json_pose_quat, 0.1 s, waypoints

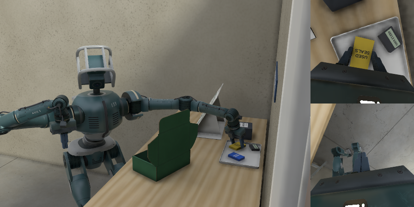R 301 -271 169, 1 0 -100, 0 -100 0, 0. L 485 671 24, -4 35 -93, 99 13 0, 54. Base. Camera 1664 -602 768, -82 50 -28, 52 85 -1
{"right": {"position": [0.301, -0.271, 0.169], "rotation": [0.001, 1.000, -0.002, 0.003], "gripper": 0.000}, "left": {"position": [0.485, 0.671, 0.024], "rotation": [0.135, -0.648, -0.740, -0.121], "gripper": 0.054}, "base": [0.000, 0.000, 0.000]}

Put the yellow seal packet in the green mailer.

{"right": {"position": [0.301, -0.272, 0.169], "gripper": 0.005}, "left": {"position": [0.485, 0.671, 0.044], "gripper": 0.052}}
